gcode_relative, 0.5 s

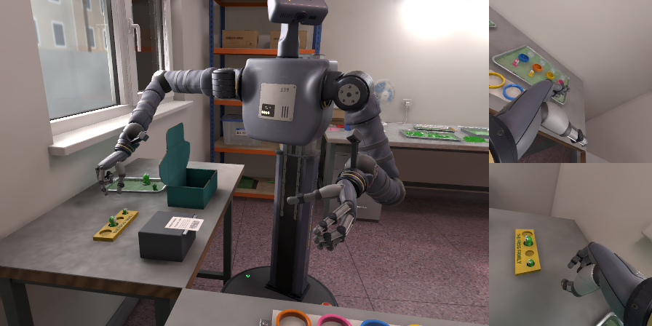R 444 -432 57, 20 26 -94, 96 -26 13, 15, tips 15 26 124, 15 68 125, 7 43 70, -10 40 64, -22 39 57. L 529 255 191, 68 -68 -25, -68 -72 11, 96, tips 15 12 123, 21 -106 124, 4 -106 125, -13 -107 122, -28 -104 102. Base. Camera 1069 425 467, -83 -47 -30, -50 87 2

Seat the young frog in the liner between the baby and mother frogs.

T1 G91 G1 X-103.7 Y-8.9 Z-3.7 A-0.7 B0.5 C11.6 S14.9
T1 M100 (middle) 0.1 -0.4 2.6
T1 M100 (ring) 0.0 -0.1 1.1
T1 M100 (little) 0.6 -0.1 2.1
